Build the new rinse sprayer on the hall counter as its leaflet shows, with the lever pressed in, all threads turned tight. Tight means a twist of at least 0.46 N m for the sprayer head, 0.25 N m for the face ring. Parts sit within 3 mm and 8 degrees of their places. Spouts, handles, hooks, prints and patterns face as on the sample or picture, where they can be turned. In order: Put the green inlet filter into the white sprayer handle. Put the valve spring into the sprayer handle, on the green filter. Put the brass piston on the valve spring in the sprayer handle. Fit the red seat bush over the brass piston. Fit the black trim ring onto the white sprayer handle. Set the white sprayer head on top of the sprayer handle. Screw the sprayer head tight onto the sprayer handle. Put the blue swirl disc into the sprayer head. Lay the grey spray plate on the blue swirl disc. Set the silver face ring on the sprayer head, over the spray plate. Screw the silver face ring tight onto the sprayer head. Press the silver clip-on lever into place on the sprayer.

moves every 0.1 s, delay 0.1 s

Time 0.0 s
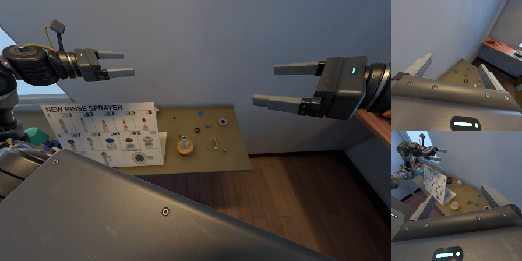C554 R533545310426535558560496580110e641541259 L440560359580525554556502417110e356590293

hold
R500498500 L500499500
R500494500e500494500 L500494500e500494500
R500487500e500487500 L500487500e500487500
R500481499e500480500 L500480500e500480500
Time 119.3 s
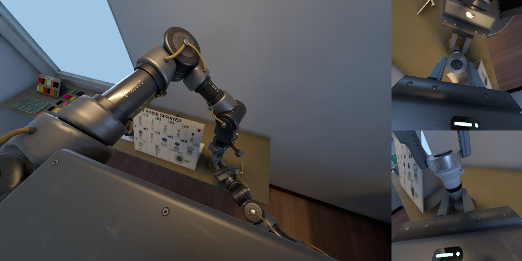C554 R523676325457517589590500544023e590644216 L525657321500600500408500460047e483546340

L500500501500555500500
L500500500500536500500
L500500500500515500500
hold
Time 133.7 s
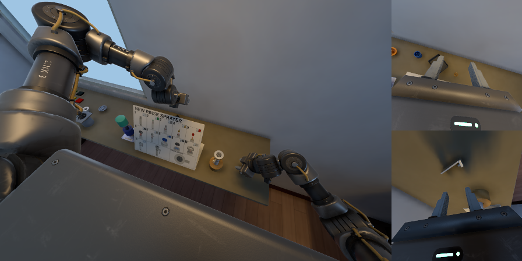C554 R556676317481591537436517425040e611625248 L478619381518571568596501473060e415536348

R514505506479543503500e503459552
R513505505480543501500e498460547
R512506503482542499500e494463542
R511507502485539498500e491467536
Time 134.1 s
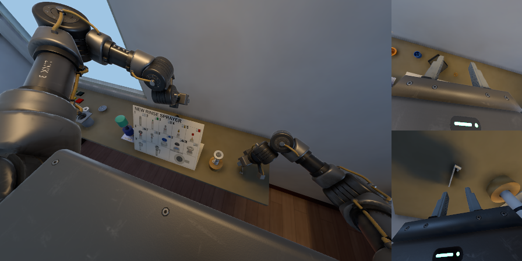C554 R562679319492598517404497472040e613609268 L478619381518571568596501473060e414536348

R508510500488531498500e490477527
R504511498492521498500e491487517
R502508497496511499500e494495508
hold
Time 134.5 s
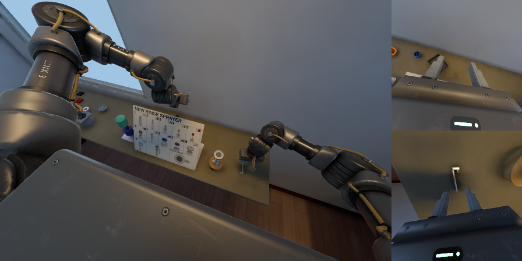C554 R565682319499600501401499516040e609599280 L478619381518571568596501473060e414536348

R499500500500501500500
hold
R500500500
R500506498500500500484
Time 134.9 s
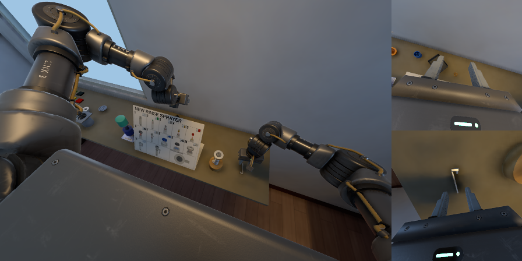C554 R565683319500600500402500520040e608599281 L478619381518571568596501473060e414536348

R499516495500499500500e499501500
R498523493e498500501
R498522494e498498503
R499515496e498499502
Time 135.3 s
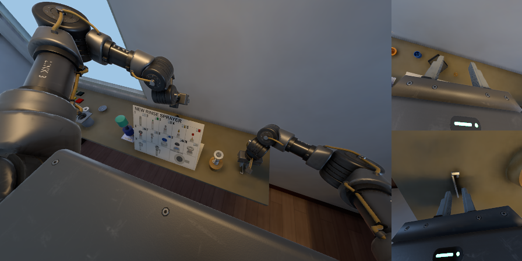C554 R565688318500600500402500520024e608599280 L478619381518571568596501473060e414536348

hold
R500502500
hold
hold
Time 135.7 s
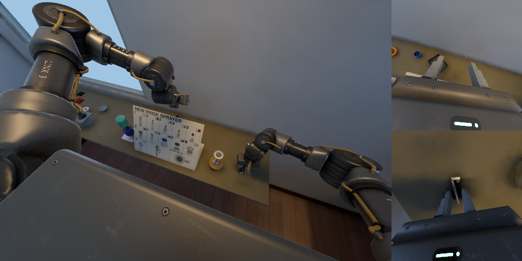C554 R565692317500600500402500519024e608599281 L478620381518571568596501473060e414536348

R500500500500500500476
hold
hold
hold
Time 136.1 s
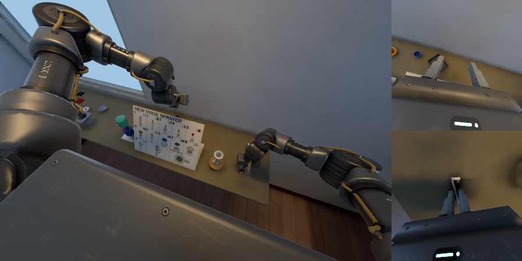C554 R565692317500600500402500519004e608599281 L478620381518571568596501473060e414536348

hold
hold
R500489501 L511500493500504500500
R501479503500499500500e506483507 L524499484500508500500
R500477503502493502500e510477507 L540498471499516500500
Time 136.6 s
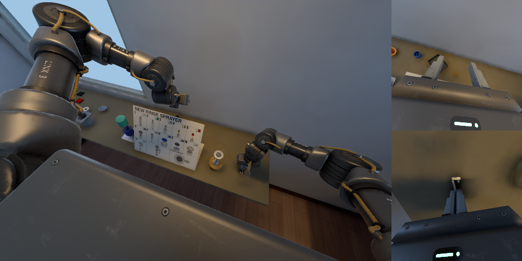C554 R565691317500600500402500520002e608599281 L480620381520571568596501472060e415536348

R498482501504484503500e514481501 L549497462499524500500
R493485497509473505500e520488491 L554496453499531501500
R488485494512464507500e525496482 L553496448499534501500
R484487490515459506500 L550497445498534500500
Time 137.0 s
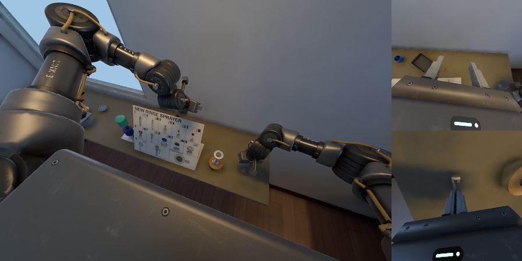C554 R563682317495600506400496499002e613591281 L498618366538572558583501444060e421537349

R481489488517457505500 L548502443499532500500
R479490488520457503500 L543512442499529500500e521522506
R479492488521458501500 L535523443500524499500e523531506
R478493488523458499500 L524536446500518498500
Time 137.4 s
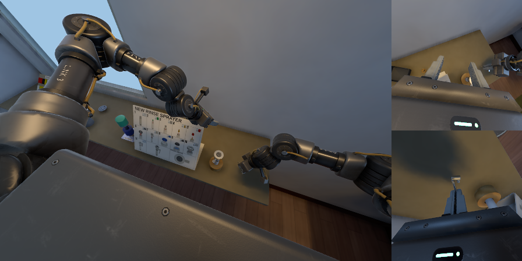C554 R556677313481596522418497443002e623591273 L517619344558573536552501415060e427543351

R478494489525459497500 L512545451500512498500
R478494490526461495500 L502551460500507498500
R479495491527462494500e511514472 L498552469500504498500
R479495492529463492500e509516471 L498545481500503499500
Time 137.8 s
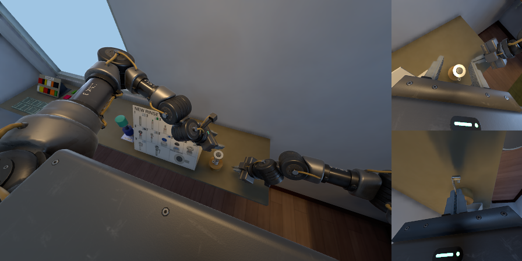C554 R547674309467587538462524411002e628596262 L523635325565572524535500406060e431565352

R480496492531464491500e506519470 L501532492501502499500
R481496493532466490500 L503516499
R483496494534468488500
R483496496535470487500 L501501500
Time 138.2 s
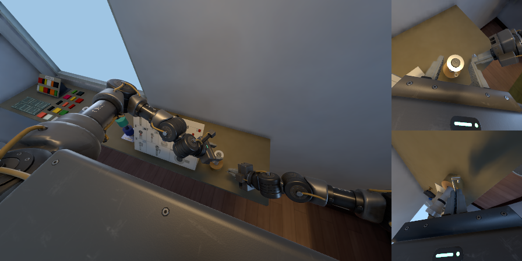C554 R540672306455573551511561422002e631602251 L524649320567571523532500405060e426585346

R484496496536471485500
R484496497537473484500e493518483
R485496498538476483500e491517487
R485496499539478482500e489517490
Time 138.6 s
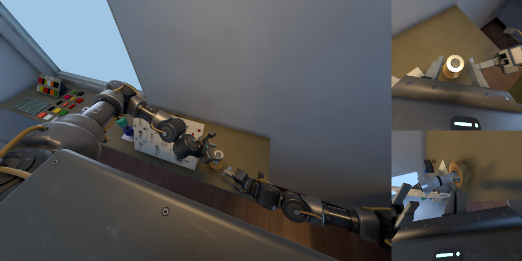C554 R533670304445556562549582470002e629610242 L524649320567571523532500405060e425586346

R486496500539480481500e488517492
R486496501540482480500e486517495
R486496503541485479500e485516498
R486496504542488478500e482517501
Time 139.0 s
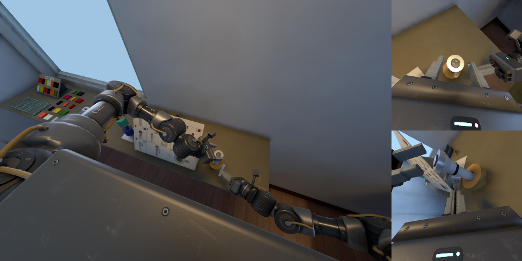C554 R527669304437535570569567529002e625617239 L524649320567571523532500405060e425586346

R485496507541490479500
R484497511540492479500
R482497514538495480500
R482497516530498484500
